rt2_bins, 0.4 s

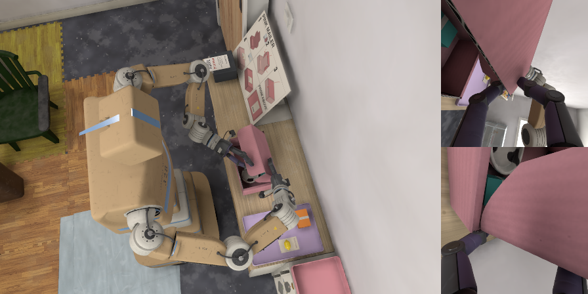R 546 -62 104, 13 77 -62, -32 63 71, 72, tips 0 -43 146, 0 46 146. L 438 -49 189, 70 -69 -16, 24 1 97, 3, tips 0 12 147, 0 -8 146. Base. Camera 298 -492 1506, 3 38 -92, 98 -20 -5

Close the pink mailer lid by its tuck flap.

0 124 127 126 119 110 147 100 128 126 128 128 128 128 109 128 99 127 141 128 158 128 148 127 128 110 129 128 128 128
